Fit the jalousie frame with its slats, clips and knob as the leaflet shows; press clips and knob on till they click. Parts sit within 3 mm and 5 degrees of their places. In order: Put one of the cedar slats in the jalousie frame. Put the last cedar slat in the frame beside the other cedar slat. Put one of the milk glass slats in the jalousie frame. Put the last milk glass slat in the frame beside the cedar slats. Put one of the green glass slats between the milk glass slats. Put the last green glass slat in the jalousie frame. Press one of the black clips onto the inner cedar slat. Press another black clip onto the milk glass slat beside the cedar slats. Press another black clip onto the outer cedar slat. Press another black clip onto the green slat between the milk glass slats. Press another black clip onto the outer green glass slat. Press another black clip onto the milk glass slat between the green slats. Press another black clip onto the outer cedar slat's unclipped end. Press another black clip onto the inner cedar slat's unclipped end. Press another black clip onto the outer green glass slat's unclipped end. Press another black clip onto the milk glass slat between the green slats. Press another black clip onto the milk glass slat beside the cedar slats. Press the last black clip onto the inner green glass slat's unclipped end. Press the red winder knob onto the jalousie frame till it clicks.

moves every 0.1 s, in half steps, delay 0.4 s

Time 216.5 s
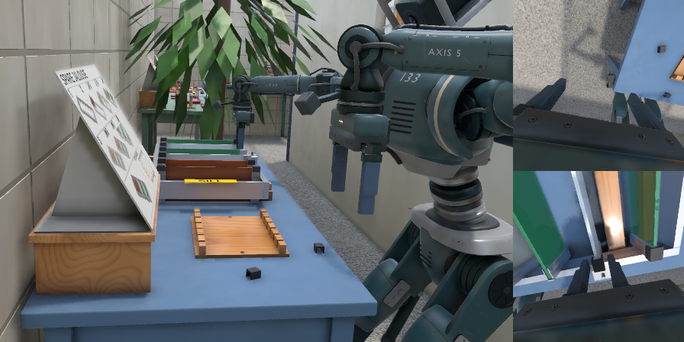C513 R490580687499600500483500599034e560521660 L538551429500600500484500599110e606498399

R504442487500496500500
R507426471500492500500
R518436435500484500500
R528458401500476500500
R537484379500470500500
R539504371499468499500
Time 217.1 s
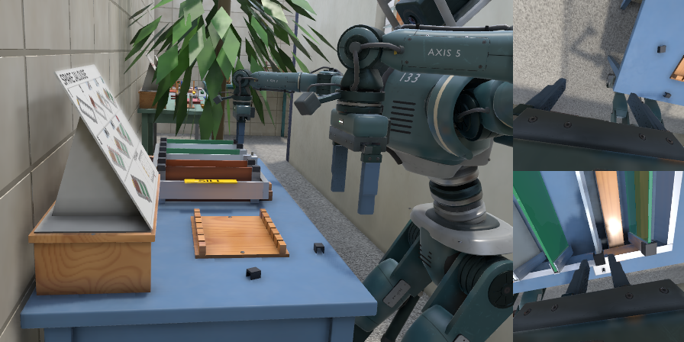C513 R490573686499600500482500598034e561520660 L538551429500600500484500599110e606498399

R539514368497468497500
R538516367497468497500
R539516365499466499500
R539516365499466499500
R539516365499468499500
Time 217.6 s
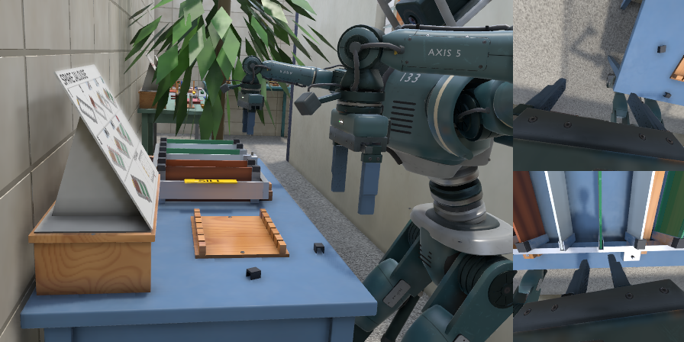C513 R498564657499600501459498591034e574518663 L538551429500600500484500599110e606498399

R538514367497468497500
R538514367497466497500
R539516365499466499500e428504481 Le500502500
R539516365499468499500e414500473
R539512368499468499500
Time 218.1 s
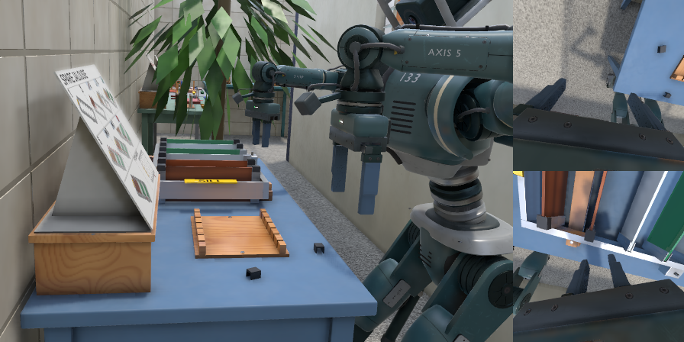C513 R509568622499600501433498574034e570519662 L538551429500600499484500599110e606498399

R541514366499466499500
R539514368499466499500
R538514367499468499500e377504404
R536514368499468499500
R536512368499466499500
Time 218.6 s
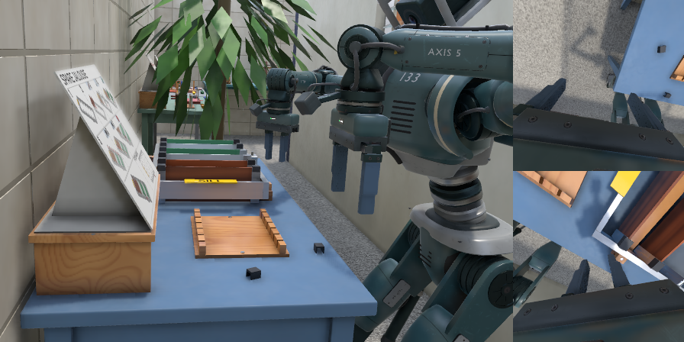C513 R519571586499600501414499551034e546520653 L538551429500600499484500599110e606498398

R539514368499466499500
R539514368499468499500
R538514367499468499500
R536518368499468499500
R534526377499470499500
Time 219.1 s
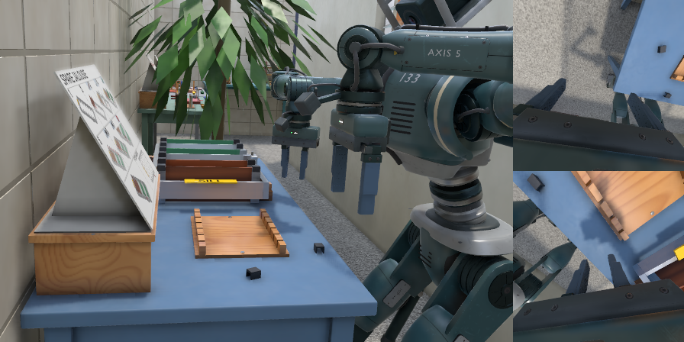C513 R529575551500600501402499522034e516522621 L538551429500600499484501599110e606498399

R525546407497476500500
R517564440497484500500
R507560471
R501542490e504516490
R499520499
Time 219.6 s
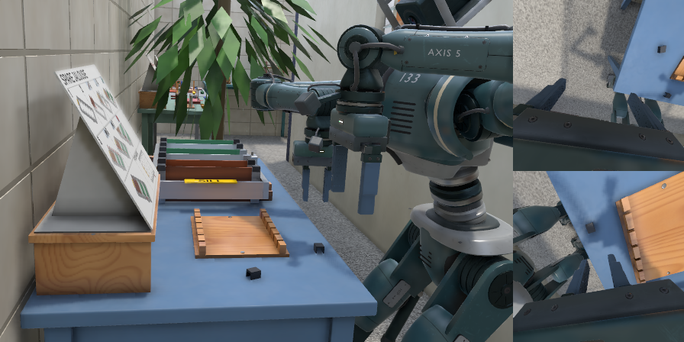C513 R539580517500600501400500494034e509527584 L538551429500600499484501599110e606498399

hold
R500500500500500500500
hold
R500502500
R497514500
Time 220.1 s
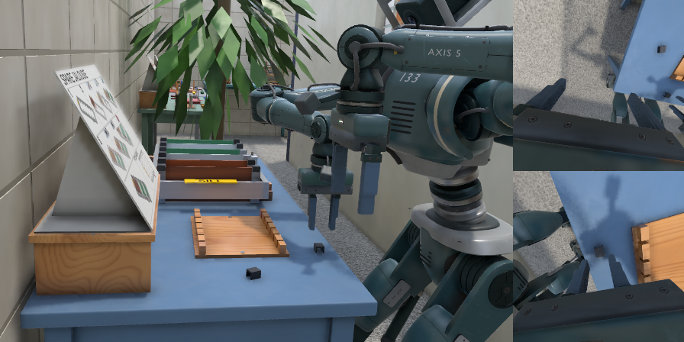C513 R540591512500600500401500489034e509531580 L538551429500600500484500599110e606498398

R497528500
R499542499
R500550500500498503500
R500546500
R500532500500500500466
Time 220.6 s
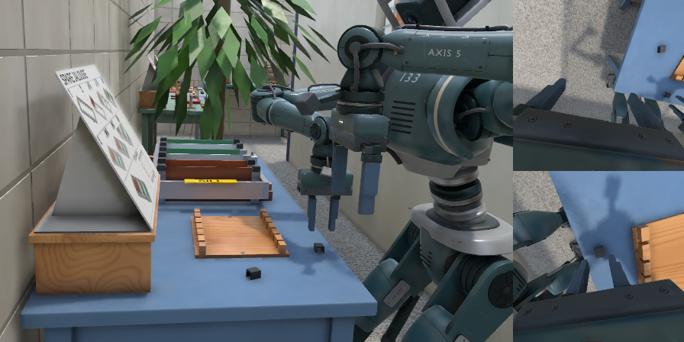C513 R540592512500600500401500489034e509532580 L538551429500600500484500599110e606498398

R500516500
hold
hold
hold
hold
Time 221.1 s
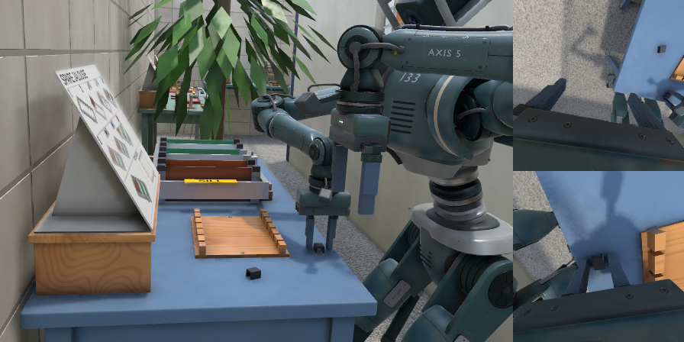C513 R540603512499600501401499488034e511538580 L538551429500600500484500599110e606498398

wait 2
R500488500
R500472500
R499446501
R499424507500502500500
R492410520500508500500
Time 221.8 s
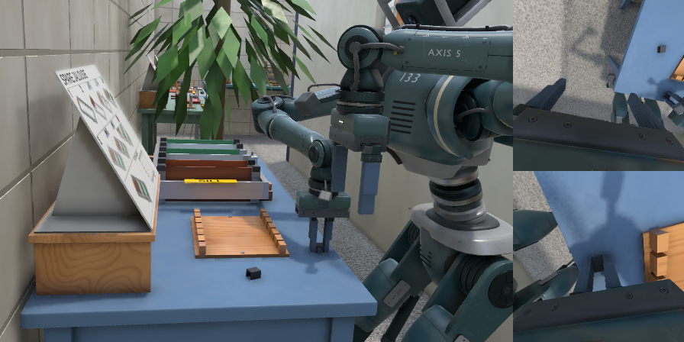C513 R540604512499600501401499488018e511538580 L538551429500600500484500599110e606498398

R486410542500514500500
R475428575501524499500
R466452602501534499500
R462472619501540499500
R460484624503540500500
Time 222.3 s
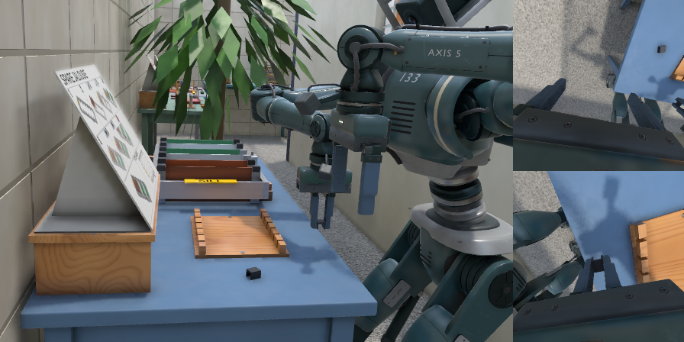C513 R539588514499600500400499491018e509530582 L538551429500600500484500599110e606498398

R459488625503542500500
R459490625501542501500
R458490627500542500500e590484633
R458490627501542499500
R459488625501544499500
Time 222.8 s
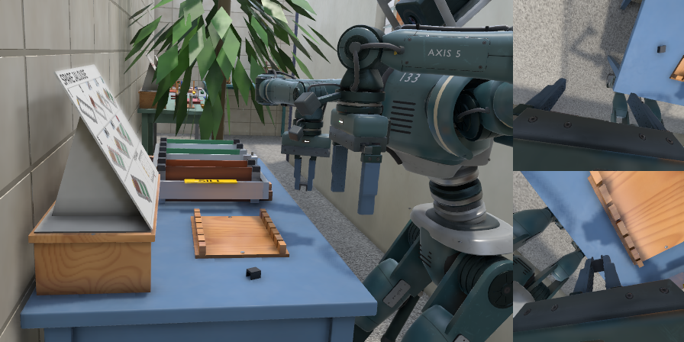C513 R529575544499600500403499524018e516522621 L538551429500600500484500599110e606498398

R459488625501542501500
R459490625501542501500
R457490624503542500500
R457488624501542499500
R458488627500542500500
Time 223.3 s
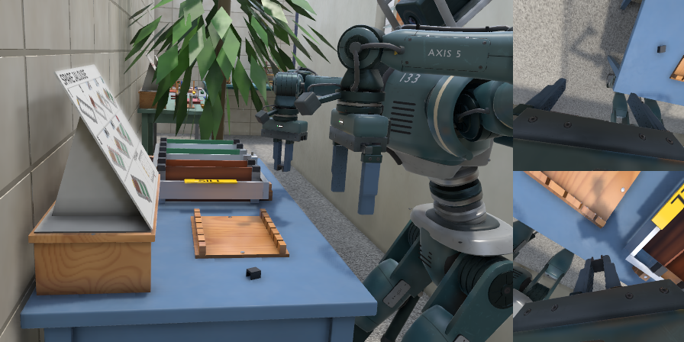C513 R518571577500600500420500560018e543520651 L538551429500600500484500599110e606499398

R458488627501542501500
R456488625501542501500
R456488622501540501500
R460494618503538500500
R469516593503532500500
